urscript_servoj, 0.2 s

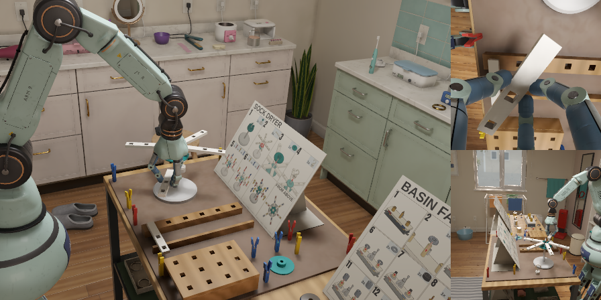R joints 7 15 119 6 43 15, 409 -32 172, 0 7 -100, 89 -45 -3, 19, tips 0 -26 146, 6 9 147, -15 9 144. Torso joints 320. Base. Camera 5 -1126 910, 41 78 -48, 90 -44 6
servoj([0.1214, 0.2557, 2.0701, 0.1104, 0.7558, 0.2633])
rq_move(220)
set_thumb([0.000, -0.026, 0.146])
set_index([0.006, 0.009, 0.147])
set_middle([-0.015, 0.009, 0.144])
set_torso([0.320])
set_base([0.000, 0.000, 0.0000])

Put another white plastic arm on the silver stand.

servoj([0.0239, 0.1872, 2.0098, 0.0769, 0.8853, 0.6460])
rq_move(247)
set_thumb([0.000, -0.020, 0.144])
set_index([0.001, 0.001, 0.143])
set_middle([-0.014, 0.008, 0.144])
